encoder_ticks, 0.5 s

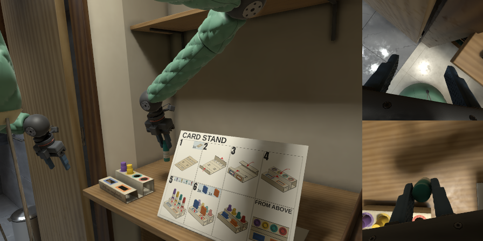R joints 90 21 -125 106 54 -56 96, 720 15 175, 35 4 -94, 11 -99 0, 26. L joints -13 62 -33 135 15 -77 81, 424 361 108, 35 14 -93, 38 -92 0, 71. Torso joints 926. Base. Camera -34 -710 464, 75 63 -18, 63 -77 -6
3070,2288,630,3249,2661,1410,3135,26,1896,2756,1678,3583,2217,1171,2970,71,926,0,0,2048

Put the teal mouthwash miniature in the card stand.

3043,2219,608,3310,2584,1430,3079,22,1898,2758,1680,3588,2222,1166,2970,71,921,0,0,2048
